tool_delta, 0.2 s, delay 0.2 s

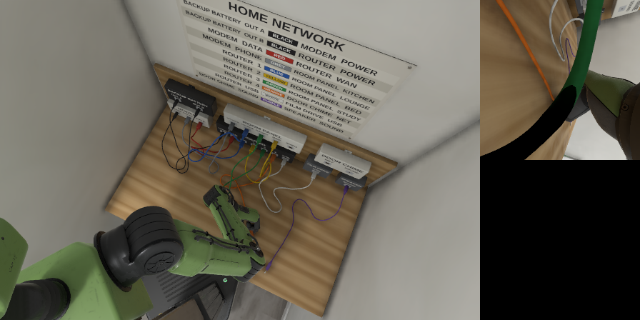R 33 1249 125, 11 75 -66, 98 1 18, 2, tips 14 35 124, 17 60 125, 7 44 69, -10 41 61. Base. Camera 2063, -1 95 31, 100 1 0

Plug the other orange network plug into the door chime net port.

R501499501500500500498t507526489i504474488m500500495r500501496 B500500500
